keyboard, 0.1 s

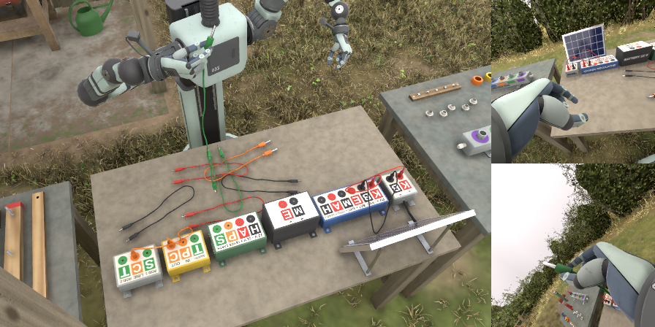R -95 575 758, 79 -29 54, 57 0 -82, 3, tips 13 28 105, 13 51 106, 6 37 53, -8 36 47. L 346 987 1191, -41 84 -35, -65 0 76, 14, tips 13 -20 104, 13 -58 105, 6 -37 62, -9 -34 55. Base. Camera 1238, 0 81 58, 100 0 0

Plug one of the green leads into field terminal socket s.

R> x3 L> x1
